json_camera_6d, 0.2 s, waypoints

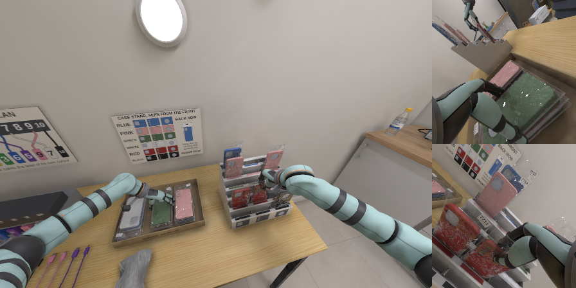R 195 172 594, -6 75 66, -21 -66 72, 6, tips 13 29 105, 21 47 106, 5 48 105. L -253 291 676, 4 82 57, -97 17 -19, 81, tips 13 10 103, 18 -89 104, 3 -89 105. Base. Head 6 32. Camera 675, -1 -82 -57
{"right": {"position": [0.195, 0.172, 0.594], "rotation": [-0.975, 0.096, -0.201, -0.214, -0.659, 0.721], "gripper": 0.006, "thumb": [0.013, 0.029, 0.105], "index": [0.021, 0.047, 0.106], "middle": [0.005, 0.048, 0.105]}, "left": {"position": [-0.253, 0.291, 0.676], "rotation": [0.249, 0.546, -0.800, -0.968, 0.171, -0.185], "gripper": 0.081, "thumb": [0.013, 0.010, 0.103], "index": [0.018, -0.089, 0.104], "middle": [0.003, -0.089, 0.105]}, "base": [0.000, 0.000, 0.000], "head": [0.106, 0.557]}

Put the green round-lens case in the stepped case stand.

{"right": {"position": [0.194, 0.173, 0.594], "rotation": [-0.975, 0.097, -0.201, -0.214, -0.659, 0.721], "gripper": 0.000, "thumb": [0.013, 0.033, 0.104], "index": [0.021, 0.044, 0.105], "middle": [0.005, 0.046, 0.105]}, "left": {"position": [-0.254, 0.291, 0.676], "rotation": [0.249, 0.546, -0.800, -0.968, 0.171, -0.185], "gripper": 0.075, "thumb": [0.013, 0.003, 0.104], "index": [0.018, -0.081, 0.105], "middle": [0.004, -0.080, 0.105]}, "base": [0.000, 0.000, 0.000], "head": [0.106, 0.559]}
